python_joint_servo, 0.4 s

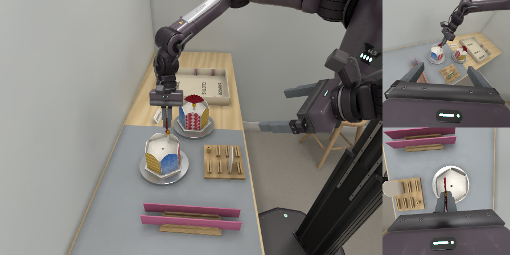R joints 88 58 -113 78 -53 16 -135, 541 -345 209, 12 28 -95, 93 -38 0, 5. L joints 38 45 -35 144 -66 -22 -75, 363 -26 451, 35 -77 -54, -84 -51 19, 110. Torso joints 892. Base. Camera 686 308 757, -26 -72 -65, -94 33 1
right.servo_j([1.540, 1.015, -1.976, 1.363, -0.924, 0.287, -2.348])
right.gripper.move(0.005)
left.servo_j([0.666, 0.788, -0.619, 2.513, -1.144, -0.383, -1.317])
left.gripper.move(0.110)
torso.move(0.892)
base.move(0.000, 0.000, 0.000)

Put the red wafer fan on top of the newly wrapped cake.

right.servo_j([1.519, 0.940, -1.969, 1.274, -0.916, 0.312, -2.340])
right.gripper.move(0.006)
